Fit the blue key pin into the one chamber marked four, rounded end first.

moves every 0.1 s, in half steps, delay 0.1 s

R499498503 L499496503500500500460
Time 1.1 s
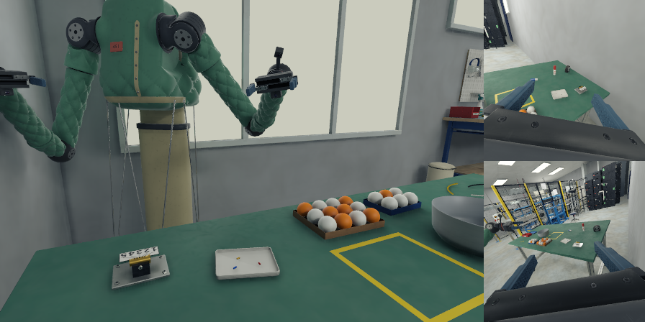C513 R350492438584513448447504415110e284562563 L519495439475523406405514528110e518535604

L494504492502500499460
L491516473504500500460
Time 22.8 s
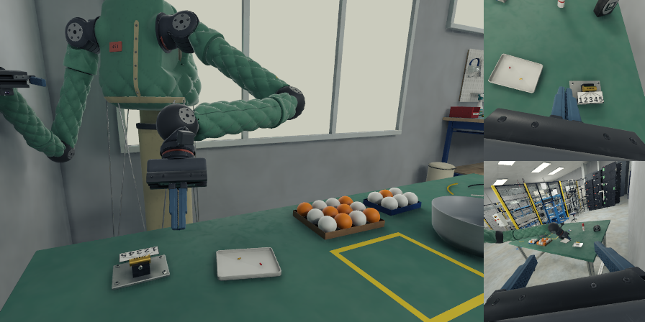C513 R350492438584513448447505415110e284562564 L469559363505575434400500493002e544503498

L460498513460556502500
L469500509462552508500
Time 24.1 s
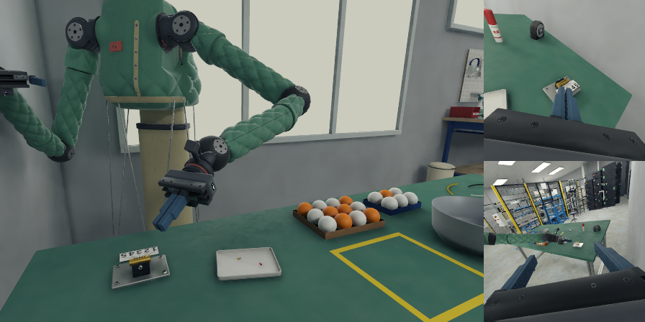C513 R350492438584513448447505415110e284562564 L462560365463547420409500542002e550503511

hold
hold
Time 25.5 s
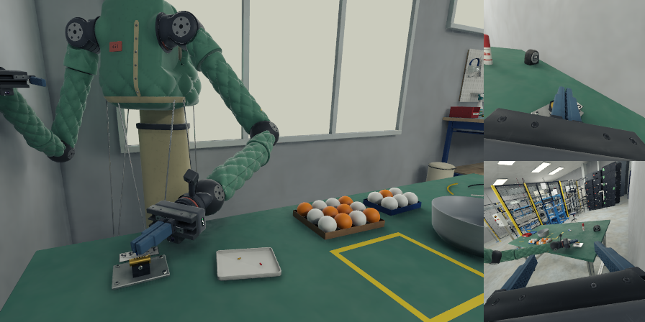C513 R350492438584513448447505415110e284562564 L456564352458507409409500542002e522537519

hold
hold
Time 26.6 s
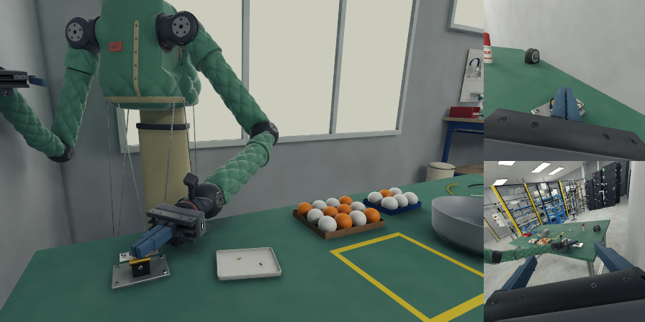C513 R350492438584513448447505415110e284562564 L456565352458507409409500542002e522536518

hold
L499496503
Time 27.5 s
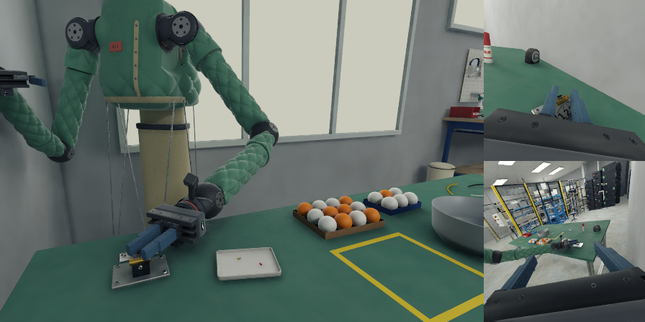C513 R350492438584513448447505415110e284562564 L456565352458507409409500542024e522536518

L499496503
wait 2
L501484506502500499540
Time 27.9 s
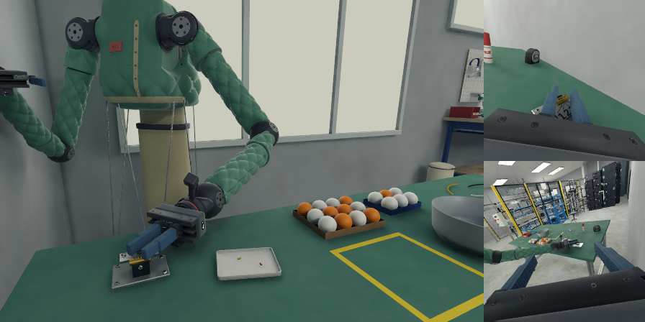C513 R350492438584513448447505415110e284562564 L456565352458507409409500542024e523536518

L503472512507500497540
L505466517517500493540
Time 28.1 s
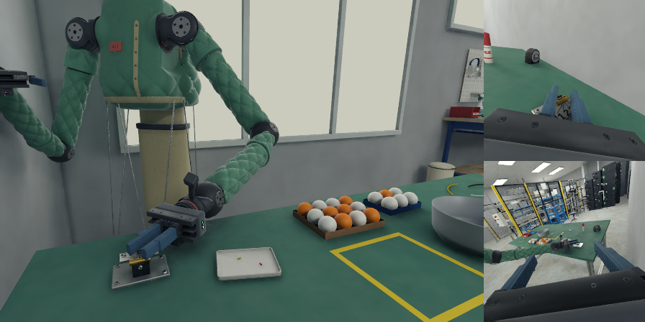C513 R350492438584513448447505415110e284562564 L456563353459509409409500542026e524535519

L506466524522500491540e528478503
L508468529525502487522e527480506
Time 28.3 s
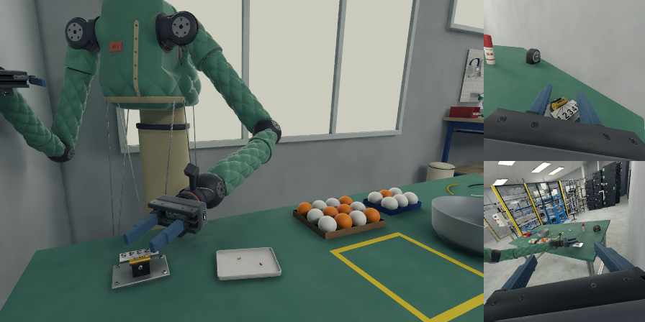C513 R350492438584513448447505415110e284562564 L457560354459516410409500541068e528533520

L510470533527502486500e528476505
L514470538528500488500e536468502
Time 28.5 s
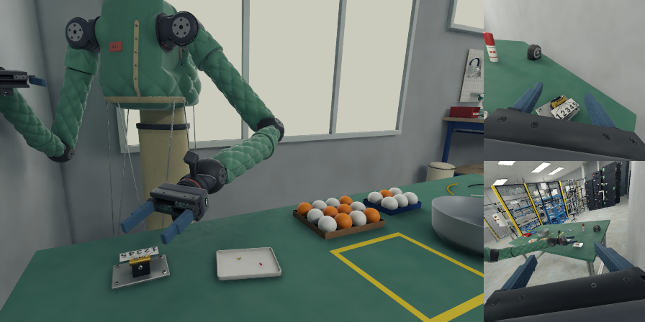C513 R350492438584513448447505415110e284562564 L458557358459527413409500542080e531531522

L516476541526500489500
L513482536519500489500
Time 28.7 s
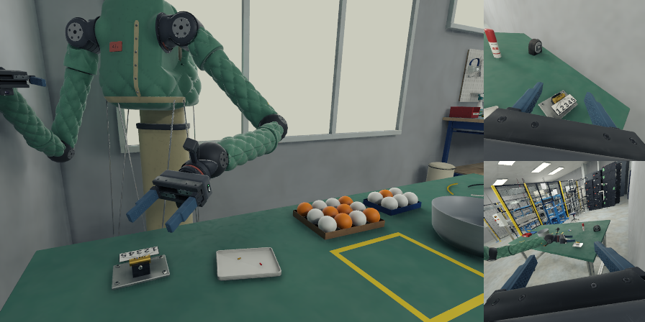C513 R350492438584513448447505415110e283562564 L460554362461538416409500542080e535527523

L509486527514500492500
L503492516
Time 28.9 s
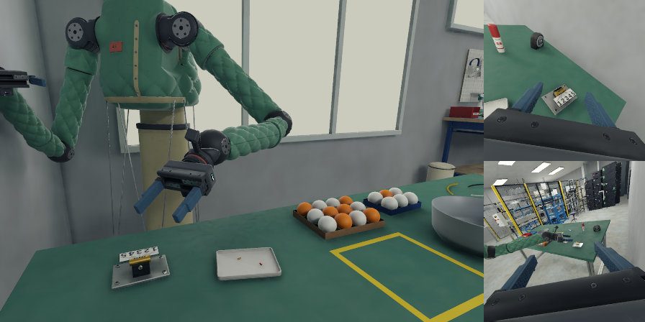C513 R350492438584513448447505415110e284562564 L462553365463545419409500542080e538524524

L501494506
hold
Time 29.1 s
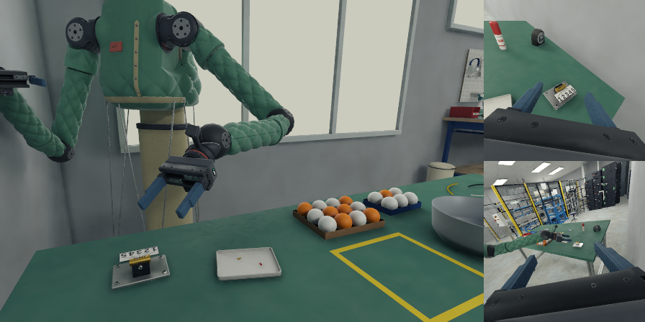C513 R350492438584513448447505415110e284562564 L462552366463547420409500542080e538524524

hold
hold
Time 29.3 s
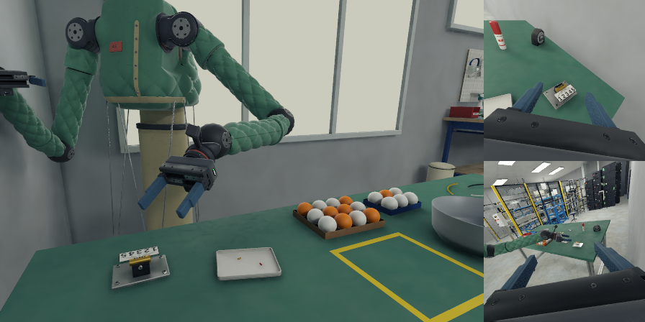C513 R350492438584513448447505415110e283562564 L462552366463547420409500542080e538524524

hold
hold
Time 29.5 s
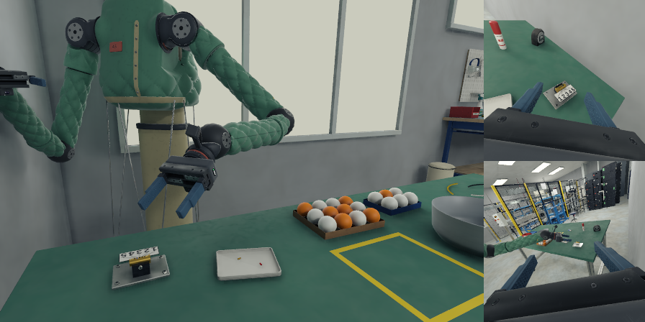C513 R350492438584513448447505415110e284562564 L462552366463546420409500542080e539524524

hold
hold
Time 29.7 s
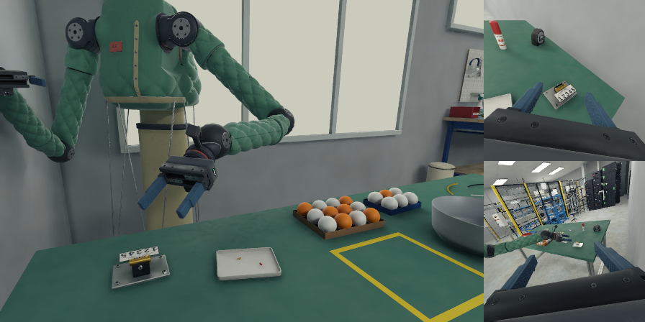C513 R350492438584513448447505415110e284562564 L462552366463546420409500542080e539524524

hold
hold
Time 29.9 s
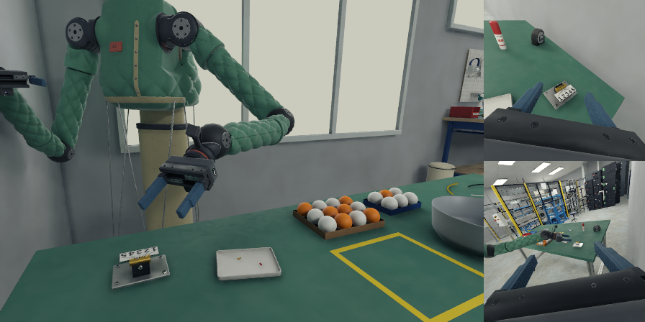C513 R350492438584513448447505415110e284562564 L462552366463546420409500542080e539524524

done
